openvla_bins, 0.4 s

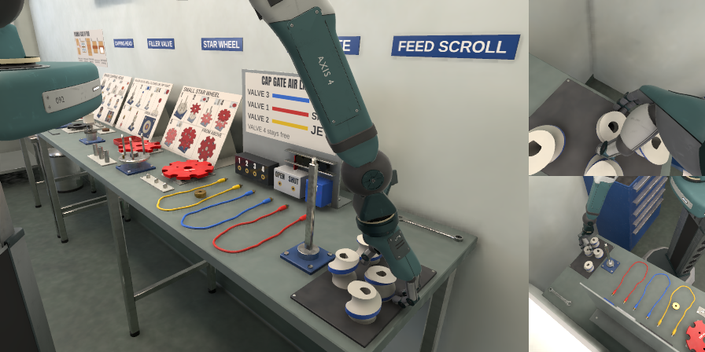R 222 190 645, -7 63 78, 60 65 -47, 69, tips 15 5 125, 24 89 125, 6 89 125. Camera 1268, 1 -93 -36

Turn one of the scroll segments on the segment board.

128 130 129 128 128 128 118 128 137 128 128 117 128 128 118 128
